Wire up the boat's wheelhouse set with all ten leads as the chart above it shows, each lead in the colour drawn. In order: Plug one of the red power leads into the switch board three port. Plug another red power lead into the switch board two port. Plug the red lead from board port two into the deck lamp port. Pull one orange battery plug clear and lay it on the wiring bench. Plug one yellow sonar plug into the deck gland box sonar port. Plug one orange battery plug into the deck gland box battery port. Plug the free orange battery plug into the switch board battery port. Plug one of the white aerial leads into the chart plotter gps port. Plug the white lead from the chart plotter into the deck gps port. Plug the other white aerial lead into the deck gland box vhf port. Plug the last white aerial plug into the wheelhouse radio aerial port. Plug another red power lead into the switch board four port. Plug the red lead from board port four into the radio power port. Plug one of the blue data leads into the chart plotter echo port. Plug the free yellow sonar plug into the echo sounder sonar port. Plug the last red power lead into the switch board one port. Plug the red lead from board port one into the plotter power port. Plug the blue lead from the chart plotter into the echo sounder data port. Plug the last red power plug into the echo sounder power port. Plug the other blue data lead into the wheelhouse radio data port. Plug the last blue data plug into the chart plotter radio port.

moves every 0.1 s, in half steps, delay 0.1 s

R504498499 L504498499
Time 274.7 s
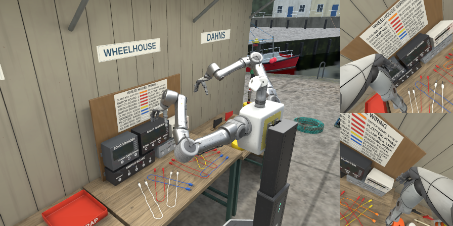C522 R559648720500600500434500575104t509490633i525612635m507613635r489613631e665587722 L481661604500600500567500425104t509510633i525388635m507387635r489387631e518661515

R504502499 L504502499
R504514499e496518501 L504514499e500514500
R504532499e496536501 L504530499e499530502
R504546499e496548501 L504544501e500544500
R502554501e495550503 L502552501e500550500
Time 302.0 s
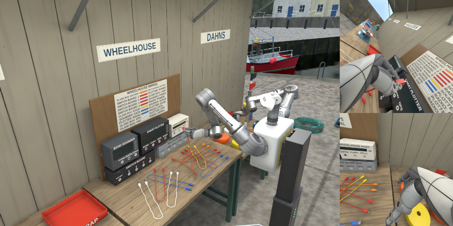C522 R633728732461591483460500592071t509490633i517608636m507547581r489544571e744653716 L525692649427502568568499573001t516463634i518439635m507452568r489453560e558616606

L518368482515500519500t504462481e568412450
L514366483516500517500t504462481e553424435
L511366485516500517500t504462481e544434426
L510364486512500514500t504462481e543436413
L512366487t504462481e530446394
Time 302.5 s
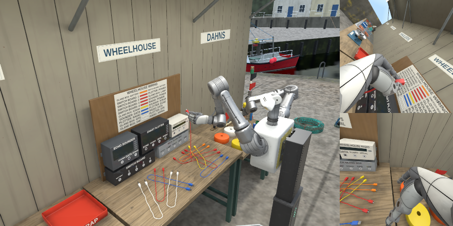C522 R633728732461591483460500592071t509490633i517608636m507547581r489544571e744653717 L529656645428482568569500573001t516463634i518439635m507452568r489453560e573596587

L513364485503502503500t503462481e528454383
L513362485502502501500t503462481e517468382
L510368486t503462481e499486393
L508378488t503462481e479502410
L505390491t503462481e485504433
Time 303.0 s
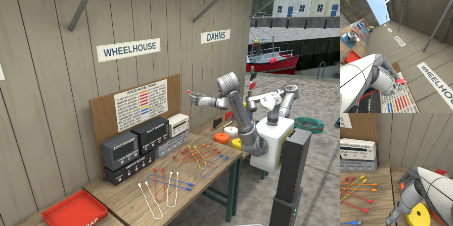C522 R633728732461591483460500592071t509490633i517608636m507547581r489544571e744653717 L533621643429480568569500572001t516463634i518439635m507452568r489453560e575589557

L501402496t503462481e485508454
L501410498t503462481e485508466
L501414496t503462481e490506472
L502414494t503462481e487506479
L500412494t503462481e490506484
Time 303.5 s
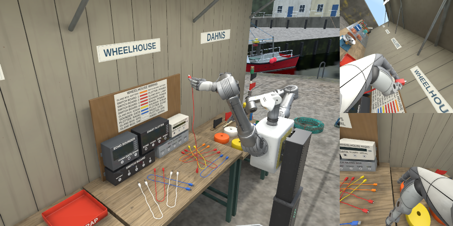C522 R632728732461591483460500592071t509490633i517608636m507547581r489544571e744653716 L533596643429481568569500572001t516463634i518439635m507452568r489453560e572590547

L497420495t503462481e495504490
L499434496t503462481e490506497
L501454496t503462481e487506502
L501478496t503462481
Lt503462481
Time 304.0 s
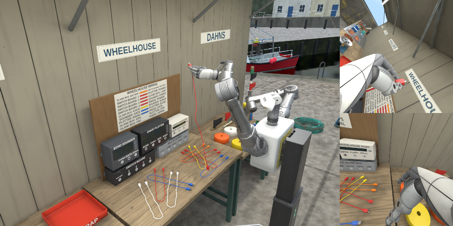C522 R633728732461591483460500592071t509490633i517608636m507547581r489544571e744653717 L533580642429480568569500572001t516463634i518439635m507452568r489453560e571591545

Lt503462481
Lt503462481
Lt503462481
Lt503462481
L500500494t503462481
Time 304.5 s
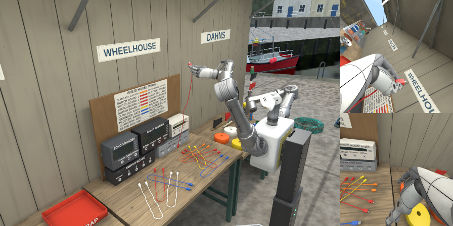C522 R633728732461591483460500592071t509490633i517608636m507547581r489544571e744653717 L533579642429480568569500572001t516463634i518439635m507452568r489453560e570591545

Lt503462481
Lt503462481
Lt503462481
Lt503463481
Lt503463481i508539476
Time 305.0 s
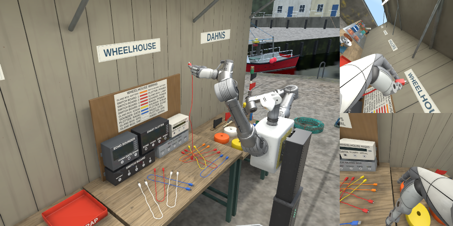C522 R633728732461591483460500592071t509490633i517608636m507547581r489544571e744653717 L533579642429480568569500572001t516463634i518439635m507452568r489453560e570591545

Lt503463481
Lt503463481
Lt503463481
Lt503463481
Lt503463481
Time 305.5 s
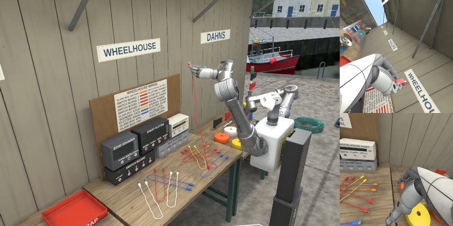C522 R633728732461591483460500592071t509490633i517608636m507547581r489544571e744653717 L533579642429480568569500572001t516463634i518439635m507452568r489453560e570591545

Lt502463481
Lt502463481
Lt502463481
Lt502463481
Lt502463482
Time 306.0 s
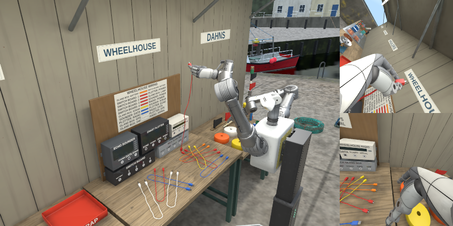C522 R633728732461591483460500592071t509490633i517608636m507547581r489544571e744653717 L533579642429480568569500572001t516463634i518439635m507452568r489453560e570591545

Lt502463482
Lt502463481
Lt502463481
Lt502463481
Lt502463482
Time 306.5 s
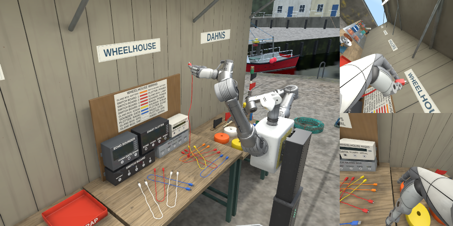C522 R633728732461591483460500592071t509490633i517608636m507547581r489544571e744653717 L533579642429480568569500572001t516463634i518439635m507452568r489453560e570591545

Lt502463482
Lt502463482
Lt502463482
Lt502463482
Lt502463482
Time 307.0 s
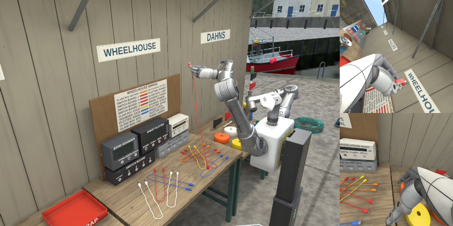C522 R633728732461591483460500592071t509490633i517608636m507547581r489544571e744653717 L533579642429480568569500572001t516463634i518439635m507452568r489453560e570591545

Lt502463482
Lt502463482
Lt502463482
Lt502463482
Lt502463482
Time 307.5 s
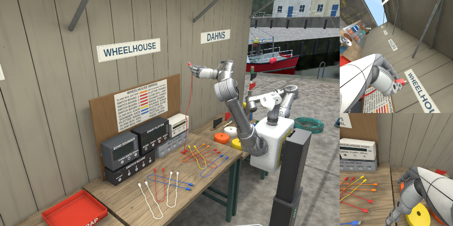C522 R633728732461591483460500592071t509490633i517608636m507547581r489544571e744653717 L533579642429480568569500572001t516463634i518439635m507452568r489453560e570591545

Lt502463482
Lt502463482
Lt502463482
Lt502463482
Lt502463482
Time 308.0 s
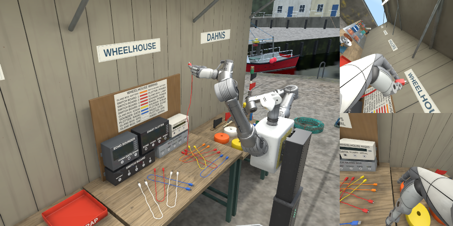C522 R633728732461591483460500592071t509490633i517608636m507547581r489544571e744653717 L533579642429480568569500572001t516463634i518439635m507452568r489453560e570591545

Lt502463482
Lt502463482
Lt502463482
Lt502463482
Lt502463482
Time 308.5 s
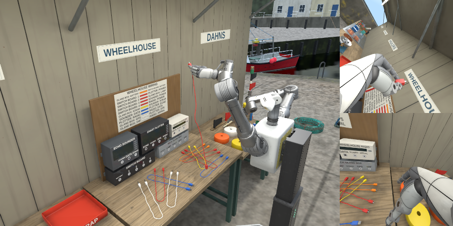C522 R633728732461591483460500592071t509490633i517608636m507547581r489544571e744653717 L533579642429480568569500572001t516463634i518439635m507452568r489453560e570591545

Lt501463482
Lt501463482
Lt501463482 B500502500
Lt501463482 B502508500
Lt501463482 B505519500
